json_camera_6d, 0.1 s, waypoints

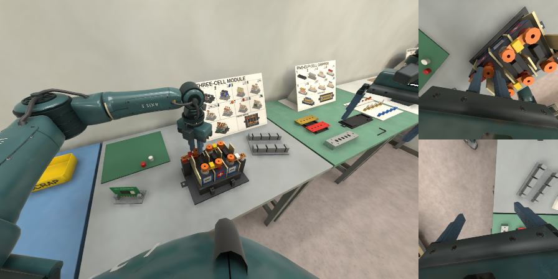R 427 -39 360, 1 76 65, -63 -51 59, 110. L -49 36 523, 0 75 66, 85 34 -39, 25. Base. Camera 505, 0 -75 -66
{"right": {"position": [0.427, -0.039, 0.360], "rotation": [-0.780, 0.412, -0.471, -0.625, -0.507, 0.594], "gripper": 0.110}, "left": {"position": [-0.049, 0.036, 0.523], "rotation": [0.519, -0.561, 0.644, 0.854, 0.340, -0.393], "gripper": 0.025}, "base": [0.000, 0.000, 0.000]}

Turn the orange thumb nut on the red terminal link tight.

{"right": {"position": [0.427, -0.038, 0.361], "rotation": [-0.780, 0.411, -0.471, -0.625, -0.507, 0.594], "gripper": 0.110}, "left": {"position": [-0.049, 0.036, 0.524], "rotation": [1.000, -0.025, 0.018, 0.030, 0.656, -0.754], "gripper": 0.017}, "base": [0.000, 0.000, 0.001]}
